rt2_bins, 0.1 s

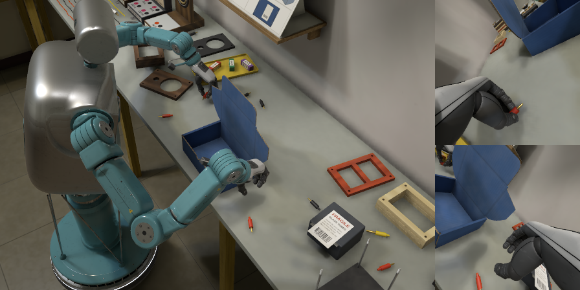R 533 -398 932, 5 3 -100, 86 50 6, 35, tips 16 22 124, 21 72 125, 4 71 125. L 518 187 818, 1 -1 -100, -78 62 -2, 8, tips 15 -32 125, 21 -55 125, 4 -54 126. Base. Camera 260 -1211 1969, 15 69 -71, 98 -22 -1

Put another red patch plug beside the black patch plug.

0 128 128 128 128 128 128 163 128 128 128 128 128 128 128 128 128 136 121 128 128 128 128 255 128 128 128 128 128 128 128 128 128 128 128 128
